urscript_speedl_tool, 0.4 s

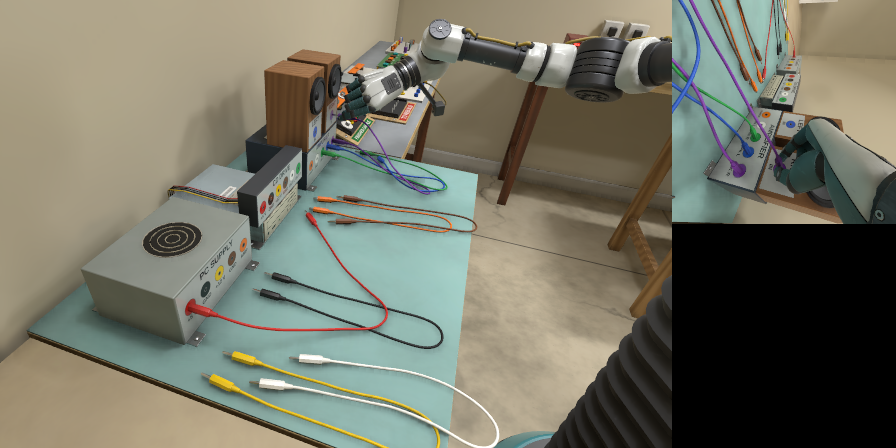R 42 339 882, -76 59 29, -40 -7 -91, 0, tips 13 35 124, 16 57 125, 7 45 64, -10 43 57, -22 42 52. Base. Camera 464, 4 59 81, 100 -6 0

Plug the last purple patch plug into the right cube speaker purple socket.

speedl(in_tool([-0.006, 0.000, 0.007, 0.00, 0.00, 0.00]), a=5)
rq_move(255)
set_thumb([0.000, 0.003, -0.001])
set_index([0.001, -0.004, 0.000])
set_middle([0.000, 0.000, -0.003])
set_ring([0.000, 0.000, 0.000])
set_little([0.000, 0.000, 0.000])
set_base([0.000, 0.000, 0.000])
